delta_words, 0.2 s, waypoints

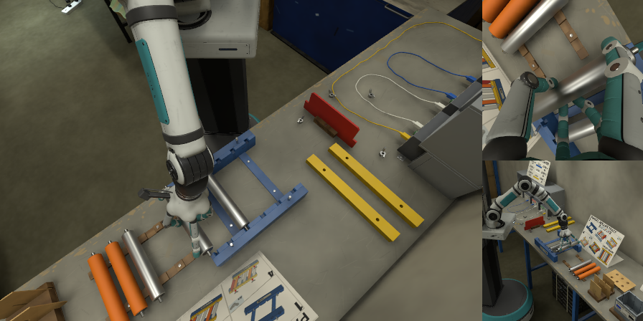R -188 605 126, -27 94 -21, 74 34 57, 36, tips 0 -27 146, 91 -30 144, 14 22 145, -14 21 146, -94 -30 143. Camera 721, -6 90 44, 100 7 0

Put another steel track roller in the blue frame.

R right 40 away 31 tipaway 0 close 15t500517491i498501501m495486493r505485493l504500501
